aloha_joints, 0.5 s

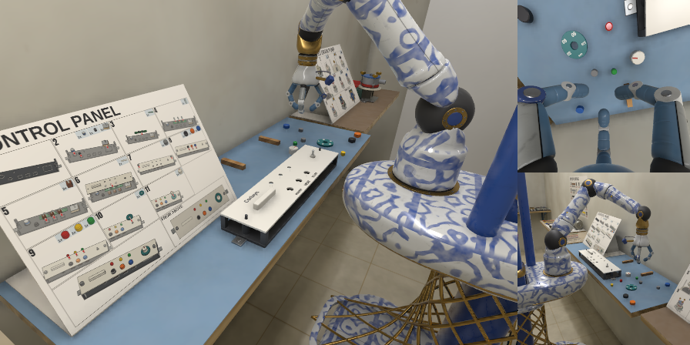R joints -26 41 -69 105 42 65 -103, 459 -175 119, -1 0 -100, 70 71 0, 40, tips 0 -31 134, 22 13 133, -23 13 133. Torso joints 527. Base. Camera 72 783 433, 44 -76 -48, -86 -51 3
[-0.453, 0.708, -1.201, 1.840, 0.728, 1.134, -1.802, 0.28, 0.000, -0.031, 0.134, 0.022, 0.013, 0.133, -0.023, 0.013, 0.133, 0.527, 0.000, 0.000, 0.000]

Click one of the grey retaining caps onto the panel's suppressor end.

[-0.189, 0.870, -1.158, 1.582, 0.831, 1.252, -1.607, 0.22, 0.000, -0.024, 0.133, 0.021, 0.011, 0.133, -0.020, 0.012, 0.133, 0.527, 0.000, 0.000, 0.000]
